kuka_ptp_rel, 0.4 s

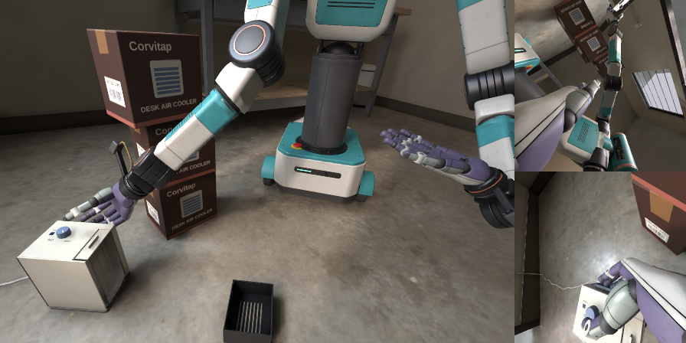R joints 70 -9 104 51 36 9 35, 590 -523 190, 73 -61 -30, -60 -37 -71, 70, tips 15 5 122, 21 90 123, 4 90 123, -12 91 120, -28 91 104. L joints 25 31 -20 69 151 -110 77, 420 187 456, 4 -35 93, 33 89 32, 27, tips 56 -104 74, 27 -141 92, 5 -150 97, -17 -142 92, -40 -121 80. Torso joints 8. Camera 919 -44 575, -85 -19 -49, -24 97 5

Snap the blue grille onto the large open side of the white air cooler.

R: PTP_REL {A1 -0.57, A2 0.30, A3 -0.81, A4 -0.95, A5 0.20, A6 0.57, A7 0.64}
L: GRIP(26.7)
